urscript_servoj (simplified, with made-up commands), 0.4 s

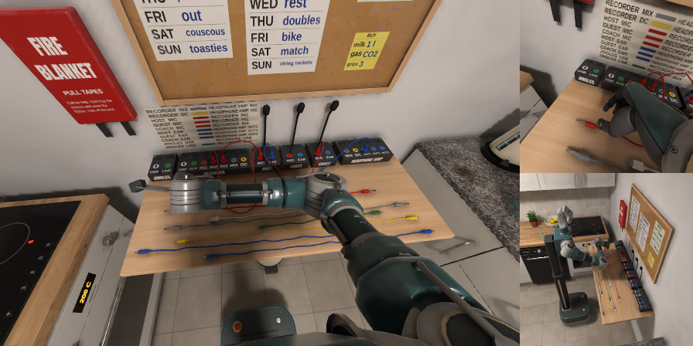R joints 58 8 -84 102 19 -77 104, 481 218 1012, 4 43 -90, 100 -5 1, 8, tips 15 31 124, 15 63 125, 7 44 74, -10 40 66, -21 39 60. Torso joints 826. Base. Head -7 52. Camera 129 -10 1541, 62 -7 -78, -12 -99 0
servoj([1.0123, 0.1402, -1.4587, 1.7791, 0.3274, -1.3480, 1.8076])
rq_move(234)
set_thumb([0.015, 0.031, 0.124])
set_index([0.015, 0.063, 0.125])
set_middle([0.007, 0.044, 0.074])
set_ring([-0.010, 0.040, 0.066])
set_little([-0.021, 0.039, 0.060])
set_torso([0.826])
set_base([0.000, 0.000, 0.0000])
set_head([-0.1207, 0.9000])

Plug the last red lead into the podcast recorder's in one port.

servoj([0.9919, 0.1258, -1.5017, 1.7237, 0.3125, -1.2808, 1.7997])
rq_move(233)
set_ring([-0.010, 0.040, 0.067])
set_base([0.000, 0.000, -0.0001])
